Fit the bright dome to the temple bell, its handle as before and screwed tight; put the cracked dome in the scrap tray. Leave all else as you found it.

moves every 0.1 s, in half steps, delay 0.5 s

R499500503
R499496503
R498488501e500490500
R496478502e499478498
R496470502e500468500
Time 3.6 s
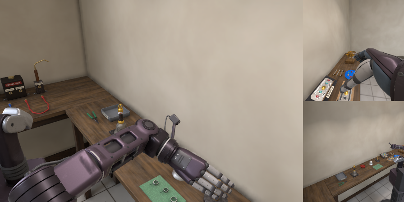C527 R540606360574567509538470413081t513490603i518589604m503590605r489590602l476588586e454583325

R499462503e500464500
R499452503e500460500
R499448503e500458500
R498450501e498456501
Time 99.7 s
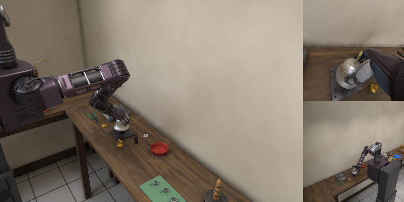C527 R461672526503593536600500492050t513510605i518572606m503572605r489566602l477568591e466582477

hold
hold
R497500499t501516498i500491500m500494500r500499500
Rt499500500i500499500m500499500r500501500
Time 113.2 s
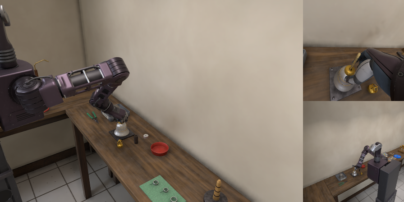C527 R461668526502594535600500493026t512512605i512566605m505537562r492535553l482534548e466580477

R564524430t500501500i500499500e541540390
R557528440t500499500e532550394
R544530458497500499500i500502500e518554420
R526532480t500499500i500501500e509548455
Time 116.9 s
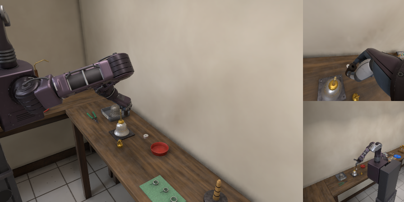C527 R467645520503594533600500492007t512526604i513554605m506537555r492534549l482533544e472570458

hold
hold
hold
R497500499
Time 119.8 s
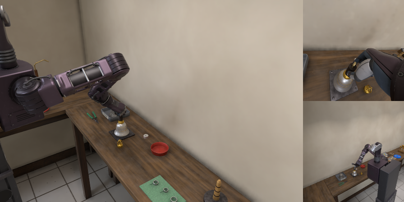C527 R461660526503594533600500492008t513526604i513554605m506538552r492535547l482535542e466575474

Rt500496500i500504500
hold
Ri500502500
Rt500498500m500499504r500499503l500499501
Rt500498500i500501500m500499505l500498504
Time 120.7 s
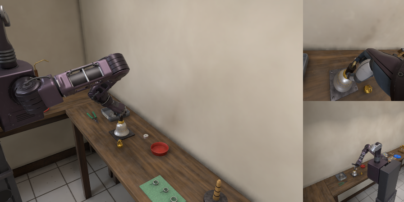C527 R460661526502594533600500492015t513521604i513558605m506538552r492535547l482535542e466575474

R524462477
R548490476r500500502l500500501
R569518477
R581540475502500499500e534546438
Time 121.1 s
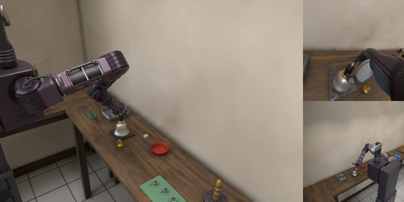C527 R460658525502594533600500492023t513515604i513564605m506537559r492534553l482533547e466573474

R583556474e539576427
R585562473e533590428
R577570479e522592437
R562576489
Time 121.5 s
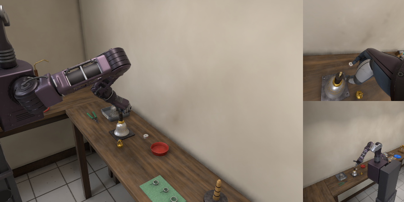C527 R468652520502594533600500492024t513514604i513564605m506537562r492534555l482533549e468567465

R540570500
R518550509e497552504
R503530510
R499512503502500499500
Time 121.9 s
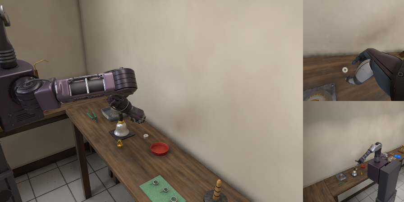C527 R487665515502594534600500492024t513514604i513564605m506537562r492534555l482533550e476581451

hold
hold
R496498502
R497506504
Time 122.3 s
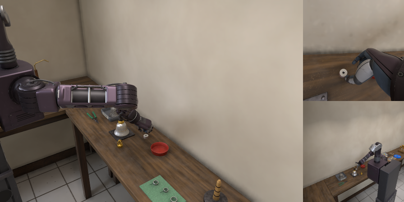C527 R495678515502594534600500492024t513514604i513564605m506537562r492534555l482533550e476595448

R497518508
R497530513
R496538515
R498536514t500504500i500496500
R498524510
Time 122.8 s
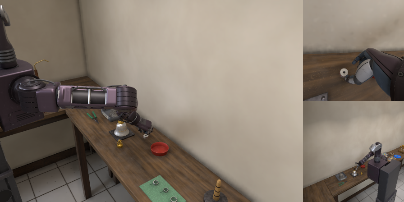C527 R495679515503594534600500493024t513514604i513564605m506537562r492534555l482533550e476597448

R498512505t500504500i500496500
R498504501t500504500i500496500
Ri500496500
Ri500496500
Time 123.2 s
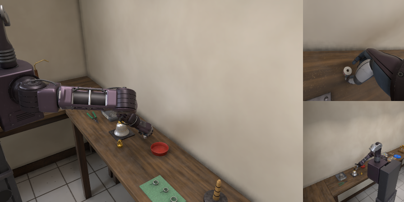C527 R495685517502594534600500493024t513514604i513564605m506537562r492534555l482533550e475602452

Rt500503500i500496500
Ri500501500
Rt500504500i500496499
R498492501t500509498i501490497m500500498r500500498l500500498
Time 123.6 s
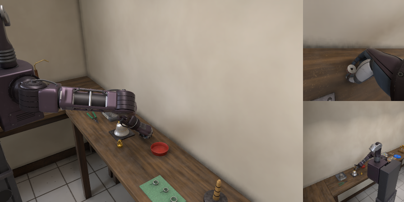C527 R495689519503594535600500493018t513518604i513560605m506537562r492534555l482533550e474605454

R498480501t501513497i502485496m500500497l501500498
R496458502t501511497i502488497r500500497
R492434502t500506499i501494499m500500497l501500498
R483420502t500504499i500496499r500500498e509446487
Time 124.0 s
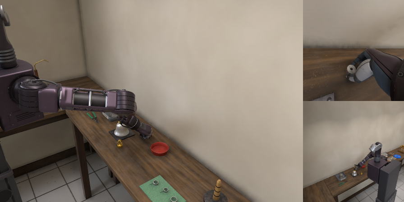C527 R495689519503594535600500493015t513519604i513558605m506537562r492534555l482533550e474605454

R473416504t500505499i500494499m500500497r500500498l500500498e506444490
R462416508t501507498i501493498r499500498l500500498
R446418513t501509498i501491498m500500498r499500498
R432424516t501510498i501490497m500500498r500500498l500501498
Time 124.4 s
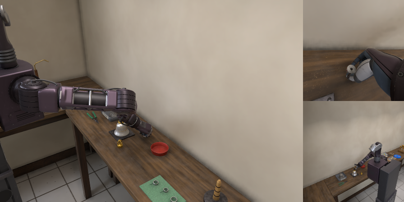C527 R495684519503594534600500493013t513521604i513556605m506537559r492534553l483533548e475602453

R422430519t501512497i501489497m500500498r500501498e490444530
R419438521t501513497i502487496m500500498e481428547
R417440521m500501498r500501499l500501499e468414561
R426454517t501515496i502486496r500501499e462420559
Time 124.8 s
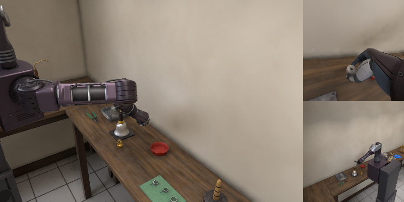C527 R490667520503594535600500492014t513520604i513556605m506537556r492534551l483533545e476590450

R441472512e464442549
R460494509t501512497i502488497e474468538
R479514504t500507499i501493499r500501499e483490529
R490516503t500506499i501494499m500500501r500501500e491500518
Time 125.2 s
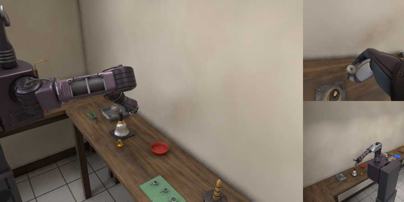C527 R474652523503594535600500493014t513521604i513556605m506537554r492534548l482534544e474578457

R496508502m500499502l500500501
hold
Rr500500501
hold
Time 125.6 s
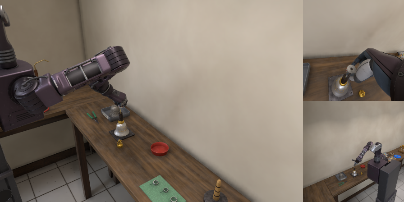C527 R462646526503594535600500492014t513521604i513556605m506538552r492535548l482535543e467566467

R498502501
R499504503
R499506503
R498508501
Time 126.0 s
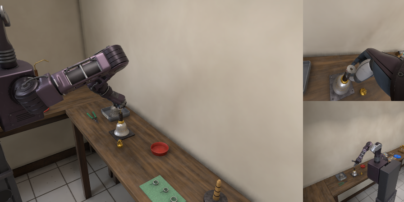C527 R461648526503594534600500493014t513520604i513556605m506537554r492536548l482535544e466566470

R497508499
R497510499
R498510501
R498508501
R496508500
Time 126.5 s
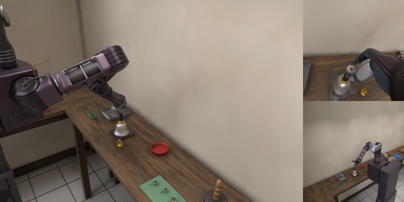C527 R461649527503594534600500493014t513520604i513556605m506537554r492536548l482535544e466567470

R496510500
R498510501
R498510501
R497508499
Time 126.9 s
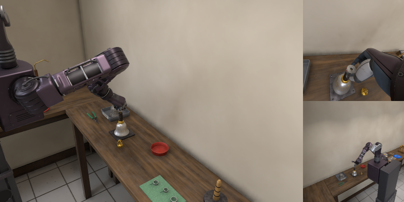C527 R461651527503594534600500493014t513520604i513556605m506537554r492536548l482535544e466568471

R497508499
R497506499
hold
hold
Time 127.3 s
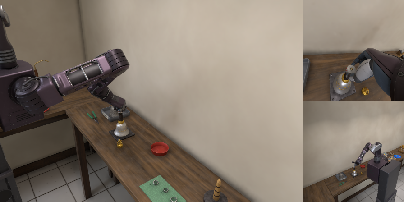C527 R461653527503594534600500493014t513520604i513556605m506537554r492536548l482535544e466570471

R496502502t500503499i500497499
Rt499500500i499500500
R498500501t500498500i500502500
Rt500496500i500504500
